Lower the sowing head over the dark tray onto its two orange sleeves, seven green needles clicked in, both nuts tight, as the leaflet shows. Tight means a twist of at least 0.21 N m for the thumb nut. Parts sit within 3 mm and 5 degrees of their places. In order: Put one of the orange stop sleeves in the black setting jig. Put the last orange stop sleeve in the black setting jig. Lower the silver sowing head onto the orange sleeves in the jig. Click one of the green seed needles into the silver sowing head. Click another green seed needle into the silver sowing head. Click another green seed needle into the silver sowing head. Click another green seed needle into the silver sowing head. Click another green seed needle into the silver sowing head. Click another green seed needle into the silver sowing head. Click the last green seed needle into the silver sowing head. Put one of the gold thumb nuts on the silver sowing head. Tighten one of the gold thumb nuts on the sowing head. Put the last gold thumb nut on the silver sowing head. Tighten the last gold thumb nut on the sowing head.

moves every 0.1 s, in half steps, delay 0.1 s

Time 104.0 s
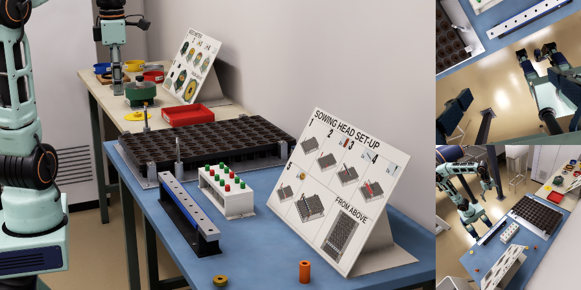C520 R432610675498600499516499401138e389543599

hold
B501501501
B503505502
B505511504
B507517507
B510522509
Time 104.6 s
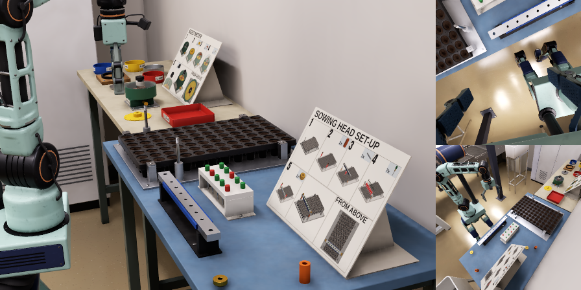C520 R433610679498600499517499401138e390543604

B512525510
B514528512
B515531513
B516534514
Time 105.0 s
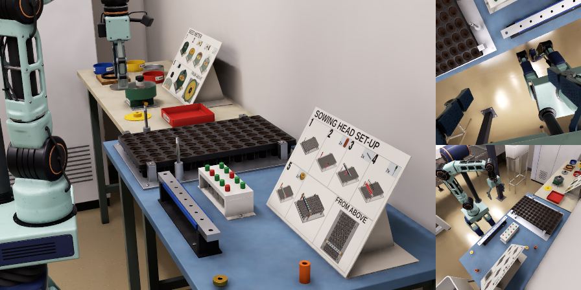C520 R433610693499600499520499402138e393543618

B517536514
B517536515
B517536515
B516534515
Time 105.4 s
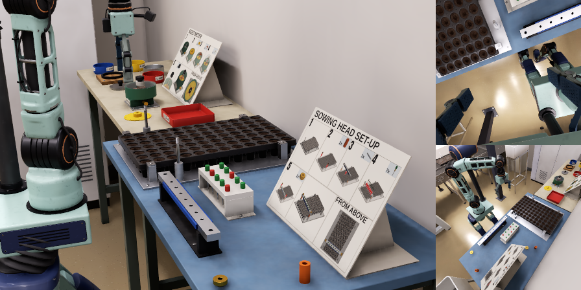C520 R433610712499600499525499403138e397543635

B515532514
B514530512
B513527511
B511523510
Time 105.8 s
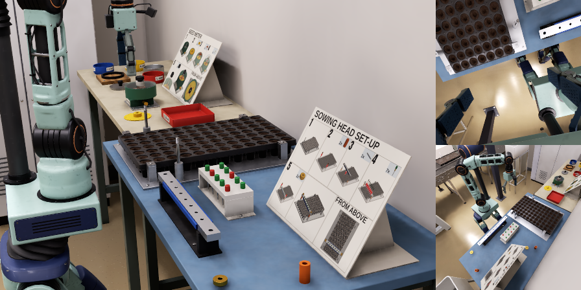C520 R432610729499600499529499404138e399543650

B509518507
B507513505
B504508503
hold
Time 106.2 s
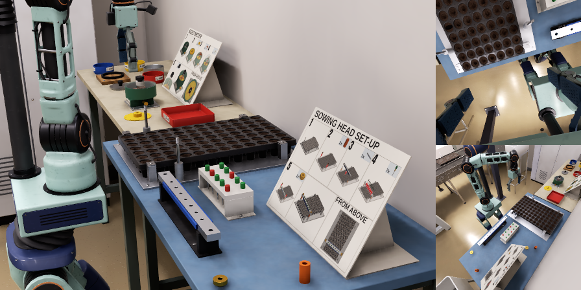C520 R432610738499600498531499405138e400543657

hold
hold
hold
hold
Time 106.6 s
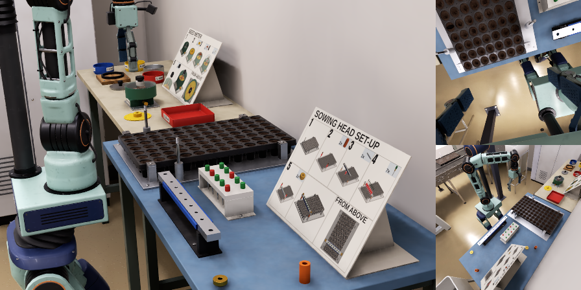C520 R432610738499600499531499405138e400543657

R509504489500500500460
R523508475500502500460
R540514452500504498460
R554520438500506498460
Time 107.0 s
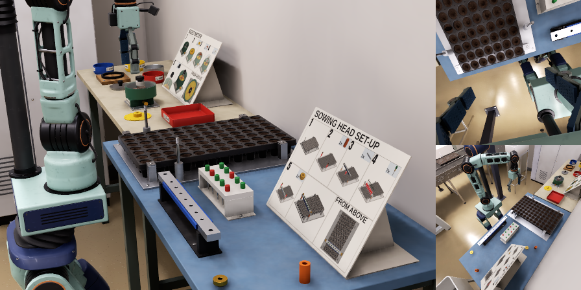C520 R434611736499600499530499405127e400543656

R563524427500506498460
R568526422500506496460
R570526418500508496463
R568526420500508496500
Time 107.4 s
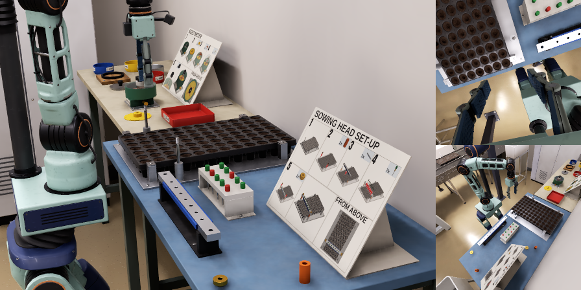C520 R448616720500600499526499403070e397544648

R570528418500508496500e495504477
R568526418498506496500e498504484
R568526418498506496500e499502492
R568528418498508496500e500500498
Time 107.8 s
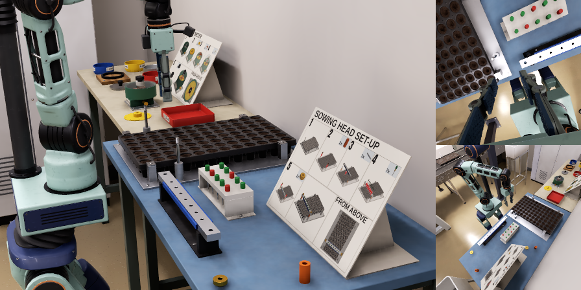C520 R465623700502600500520500402048e396545643

R566526417500508496500
R567528415498506496500
R564528417498506496500
R565528415498508496500
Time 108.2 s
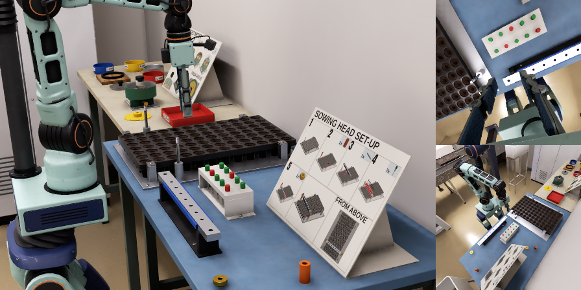C520 R477628684504600501515500401048e397545644

R565528413498508496500
R565528413499508494500
R563528413499506494500
R561526415498506496500
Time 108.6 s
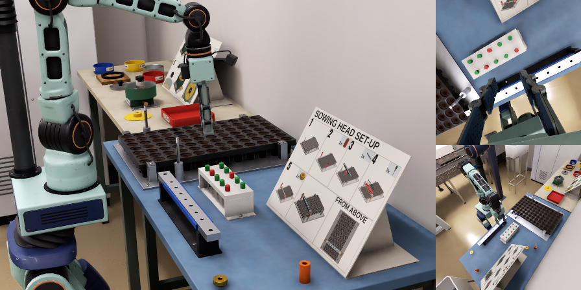C520 R493635662507600501509500400048e404544657

R561528411498508496500
R559528412498508496500
R557528408499506494500
R557530410499506494500
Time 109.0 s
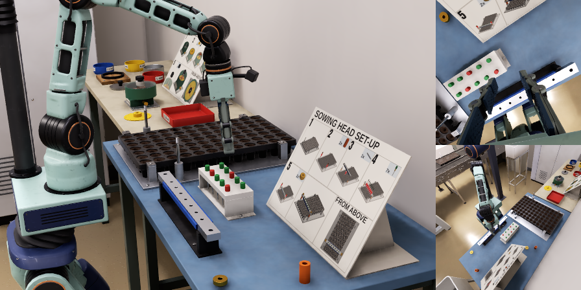C520 R506641642508600501504500400048e423547673

R555530410498508496500
R555530410498508496500
R553530408498506496500e587542482
R550532407498506496500e580544473
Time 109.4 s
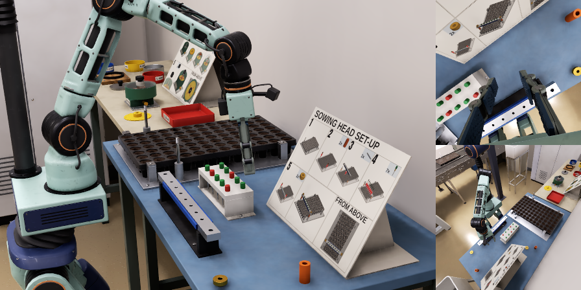C520 R518648622511599500498500400048e444556672

R547532409499508494500e571544462
R548532405499508494500
R545532409498506496500
R544534407498506496500
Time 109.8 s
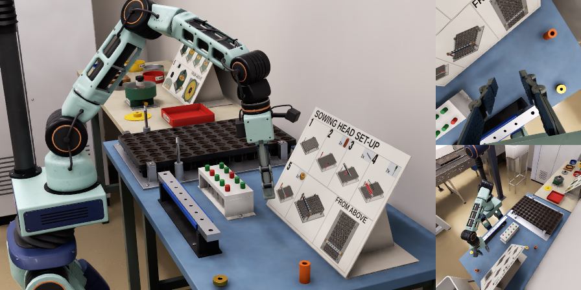C520 R526654604513599499493500400048e456564664

R544536407499508494500
R543538409499508494500
R542540416498506496500
R537542428498506496500e533560442
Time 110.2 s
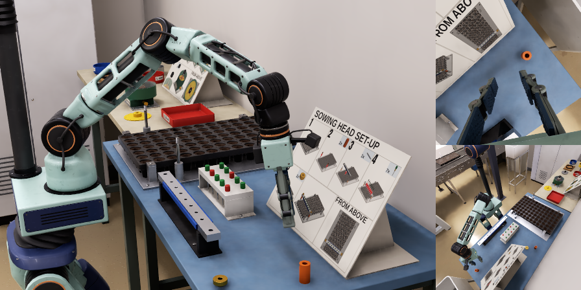C520 R535662582515599498488500401048e468577649

R526538451e523546460
R515530474500504496500e511526477
R509514491e503510492
R504504498
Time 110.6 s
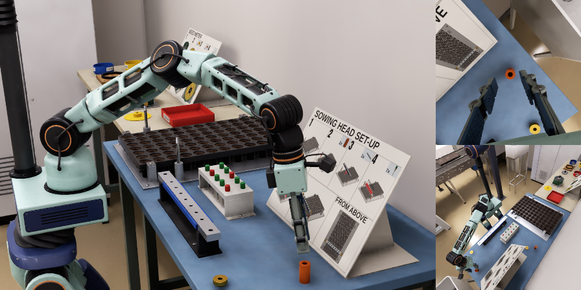C520 R540671570516599498484500401048e473588638

hold
R502500502
R502502502
R500514500
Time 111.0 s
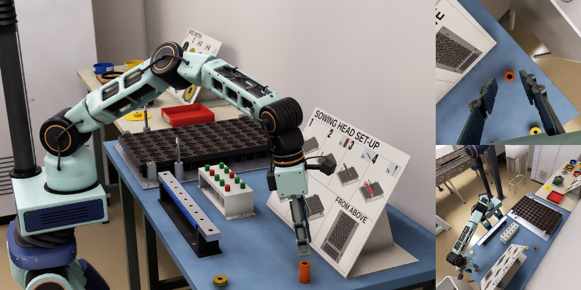C520 R541671570517599498484500401048e473588638

R500528500
R500544498
R500554500
R500550500
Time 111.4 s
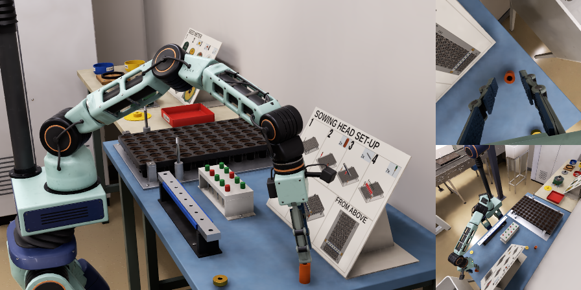C520 R541678570517599498484500401048e475590638

R500534500
R500516500498498498500
hold
R502498500500500500500
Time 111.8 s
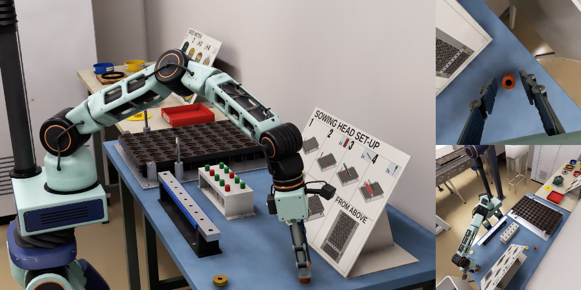C520 R541685570517598497485500401048e475591638

R500500500
hold
R500500500500500500460
R500498500500500500460
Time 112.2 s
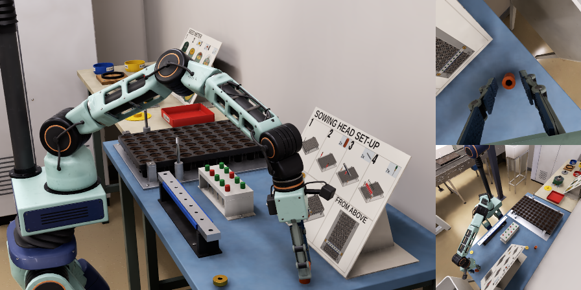C520 R541685570517598497485500401048e475592638

R500500500500500500460
R500500500500500500465
hold
hold
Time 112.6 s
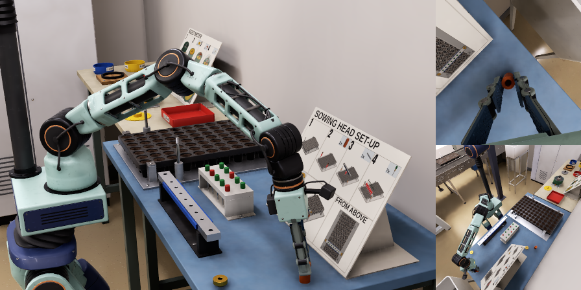C520 R541685570517598497485500401023e475592638

hold
hold
R500486500
R498468504
R489452521500502500500
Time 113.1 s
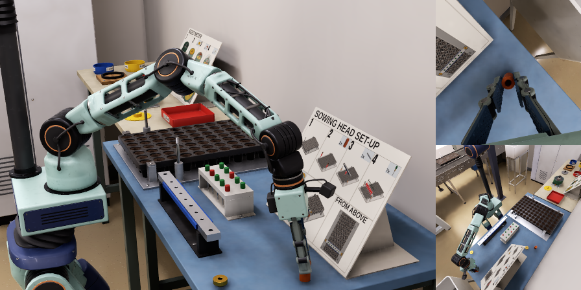C520 R541683570517598497485500401022e475591638

R479446544500504500500e482452550
R466448566500506500500
R456454583500506502500
R453462589500506502500
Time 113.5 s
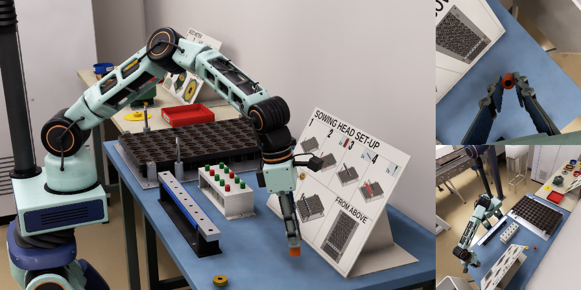C520 R534670584518598496481500402022e468576652

R452468593502506502500
R452470593502506502500e445446570
R450472593502506502500e441450569
R450474595502506502500
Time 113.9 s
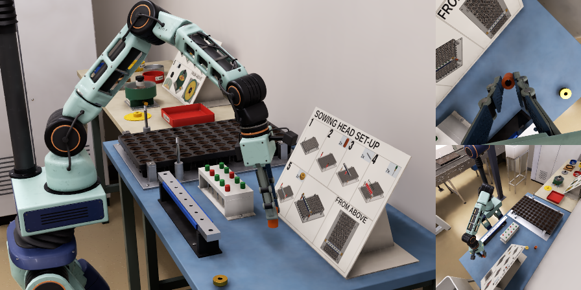C520 R523663604518598495477500403022e455563668

R450472597502508502500
R450472597502508502500
R452474595502506502500
R452474593502506502500e414468532
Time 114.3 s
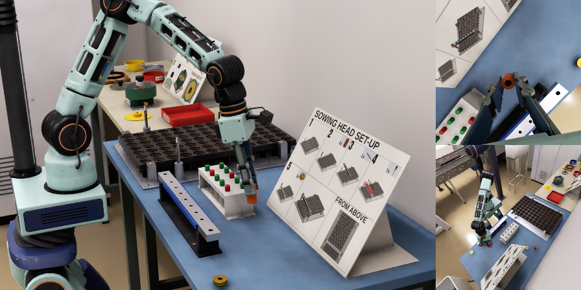C520 R513657625518598495472500404022e436553678

R452472593500506502500e409472519
R452472593500506504500e399468482
R453474589502506504500e400466431
R456478583502506502500e410472380
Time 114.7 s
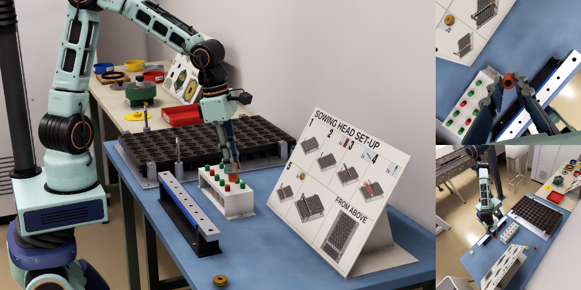C520 R502651646517598493467499406022e414545673

R461482576502506502500e436488361
R463478574502506502500e457500386
R458470582500506500500
R453470591500506500500
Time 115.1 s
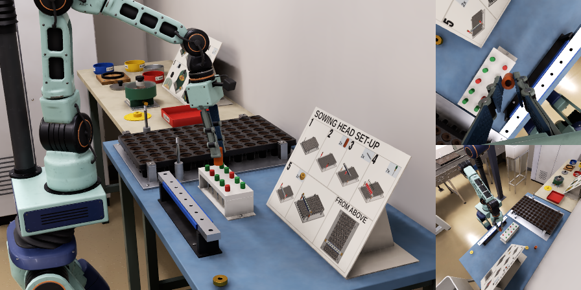C520 R493646663516598493463499407022e402544648

R452470595502506500500
R452472595502506502500
R452472597502506502500
R452474599502506502500e503500504
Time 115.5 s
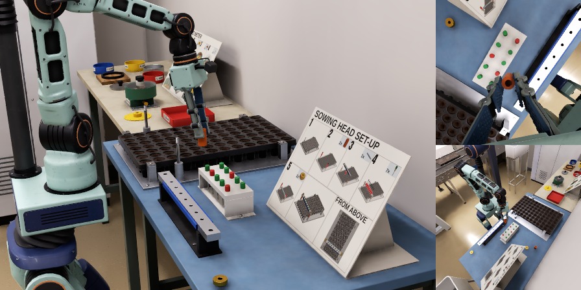C520 R483639684517598492459499409022e399545645

R452474597502506502500e509498511
R452476595502506500500
R452478597502506500500
R454484593502506502500
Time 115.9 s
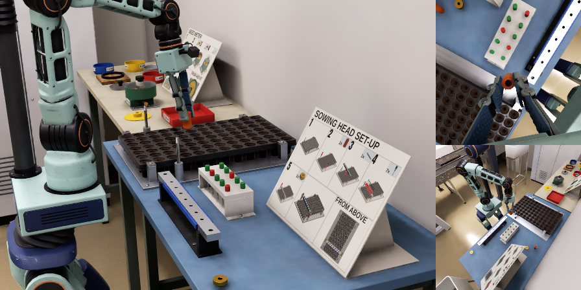C520 R473635702517598491455499411022e400544647

R460494580
R471508559502502502500
R484520530500502500500
R497524512
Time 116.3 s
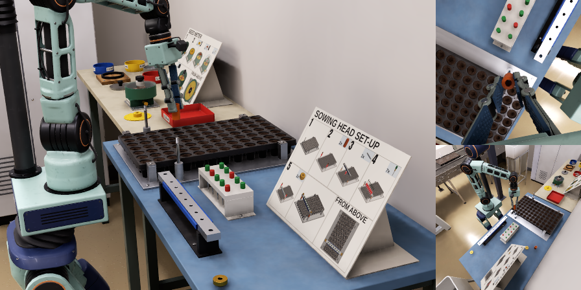C520 R466635717516598490452499412022e402543657

R500514502502500500500
hold
hold
hold
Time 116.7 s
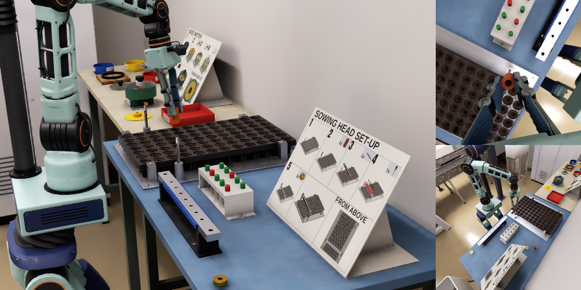C520 R465637718515598491452499412022e402543657

R502510500
R502524498
R502538500
R500544500
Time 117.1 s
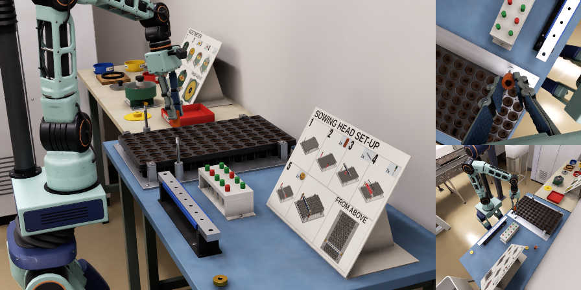C520 R466642718515598491452499412022e403543659

R500540500
R500530500
R500522500
R500516500
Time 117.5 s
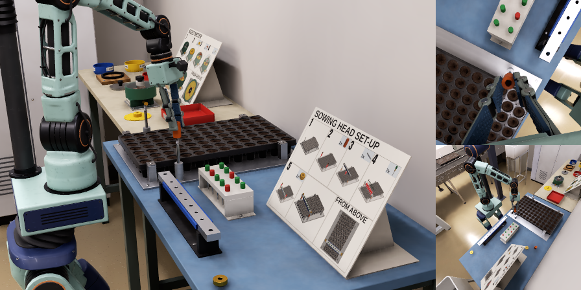C520 R466649717515598491452499412022e403543662

R498508500
R500502500
R500500500500500502500
hold
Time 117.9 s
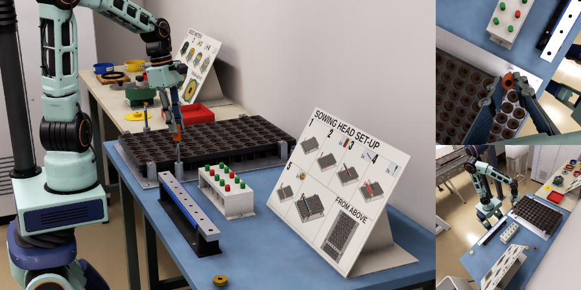C520 R466650717515598491452499412022e403543663

hold
hold
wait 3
R500508500
R500518500
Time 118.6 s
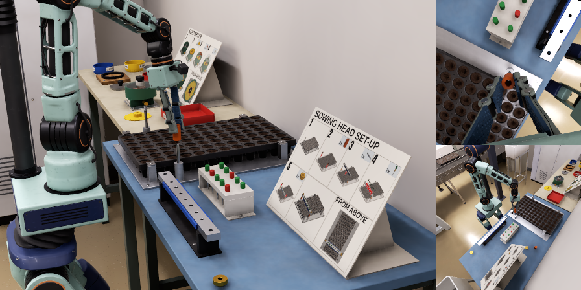C520 R466651717515599491452499412022e404543664

R500524500
R500528500500500498500
R498538500
R500548500
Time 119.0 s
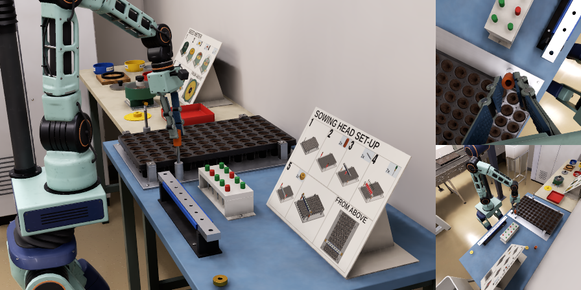C520 R466657717515598491452499412022e405544667

R500550500
R500546500
R498534500
R500522500
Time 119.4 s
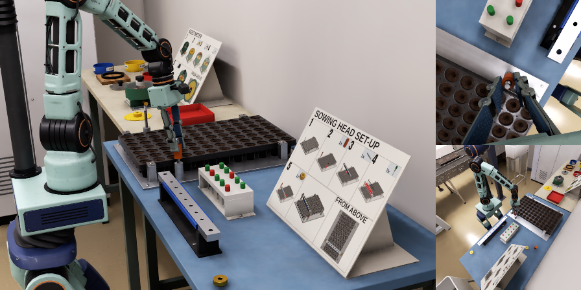C520 R466667717515598491452499412022e406544674

R500510500
hold
hold
R500502500500500500525
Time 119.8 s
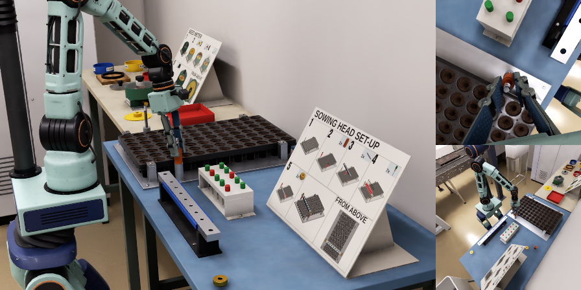C520 R466669717515598491452499412022e407545675

hold
hold
hold
hold
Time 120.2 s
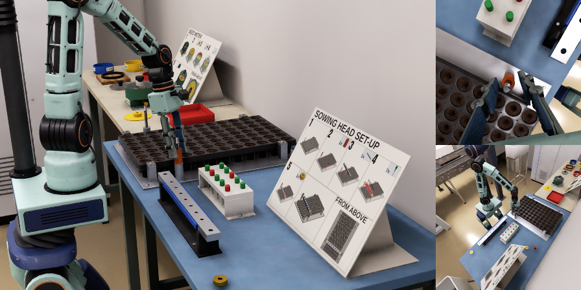C520 R466669717515598491452499412048e407545675

hold
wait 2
R500486500
R500468500
R500446500
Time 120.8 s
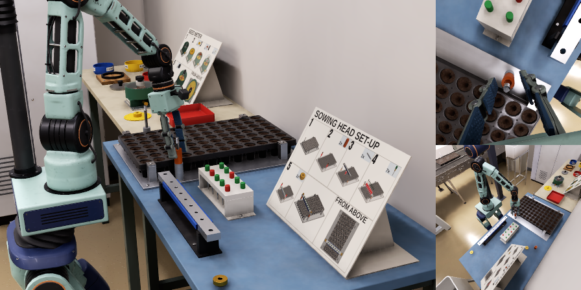C520 R466668717515598491452499412048e406544674

R502430500
R506432499
R518444498498498500500
R547466498498494500500
